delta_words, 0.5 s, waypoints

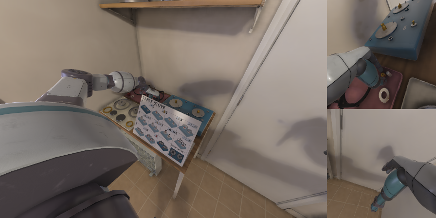R 651 441 161, 0 100 0, 71 0 71, 119, tips 21 -14 152, 30 130 154, 6 130 155. L -82 660 817, -1 100 0, -97 -1 -25, 10, tips 21 -36 153, 23 -80 155, 9 -54 93. Base. Head 45 42. Camera 688, 0 67 74, 100 0 0

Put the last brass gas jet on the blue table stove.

R up 1 near 1 L right 1 down 6 tipaway 0 close 2t500498500i500502500m500500499 B500500500
